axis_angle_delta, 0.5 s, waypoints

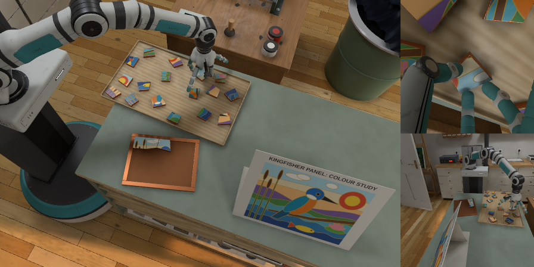R 611 454 32, 0 0 -100, -90 44 1, 35, tips 0 -23 147, 112 -36 129, 16 24 148, -14 21 149, -112 -36 129. Base. Camera 847 -332 1113, -12 42 -90, 94 35 4

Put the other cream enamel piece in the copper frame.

position: 0.5 -4.1 3.0; rotation: -0.02 0.00 -1.00 5.4; gripper: 2.1; thumb: 0.0 1.6 -0.8; index: 0.0 0.0 0.0; middle: -0.3 -1.2 -0.5; ring: 0.4 -1.2 -0.5
base: 0.0 0.0 0.0
